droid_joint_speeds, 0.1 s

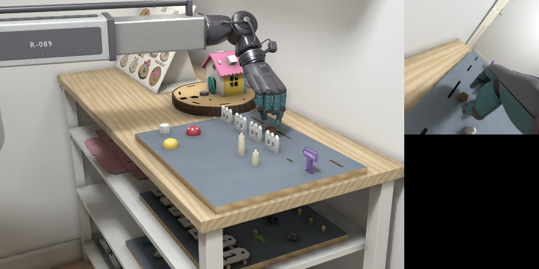R joints 10 88 192 -36 -81 80, 729 -227 62, -1 1 -100, 4 -100 -1, 19, tips 15 21 122, 15 74 123, 6 36 87, -8 31 78, -18 32 70. Torso joints 583. Base. Camera 16 -1266 505, 42 83 -36, 89 -46 -3

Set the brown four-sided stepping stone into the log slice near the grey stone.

[-0.01, -0.04, 0.003, -0.01, 0.01, 0.07, 0.81, -0.001, 0.022, 0.000, -0.004, -0.020, 0.002, 0.000, 0.000, 0.000, 0.000, 0.000, 0.000, 0.000, 0.000, 0.000, -0.001, 0.000, 0.000, 0.00]
